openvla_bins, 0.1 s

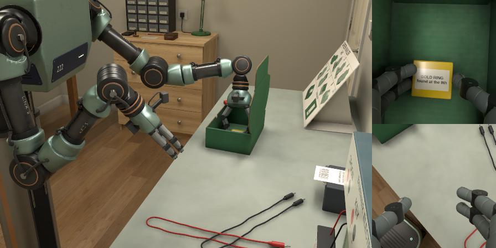R -45 55 981, 51 62 60, 51 35 -79, 60, tips 0 -39 145, 12 38 147, -12 38 147. L 186 24 1364, -6 100 6, -93 -8 36, 50, tips 0 33 146, 12 -30 145, -12 -38 146. Base. Camera 601, 0 -91 -41

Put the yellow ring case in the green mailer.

128 128 128 128 128 128 123 128 128 128 128 128 128 128 128 128 128 128 128 128 128 128 120 128 131 128 128 126 128 128 127 128 128 128 128
